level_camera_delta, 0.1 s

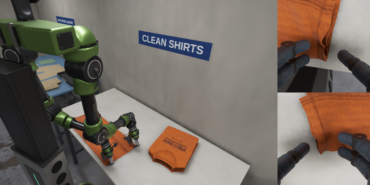R -50 983 917, -8 99 9, -68 -12 73, 39, tips 0 -28 145, 12 28 147, -12 27 147. L -219 983 762, -8 99 9, 68 12 -72, 38, tips 0 29 146, 12 -27 147, -12 -27 147. Base. Camera 1017, 0 50 87, 100 1 0

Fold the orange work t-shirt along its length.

R499505501500500500499t500500500i500500500m500500500 L499505501500500500501t500500500i500500500m500499500 B500500500
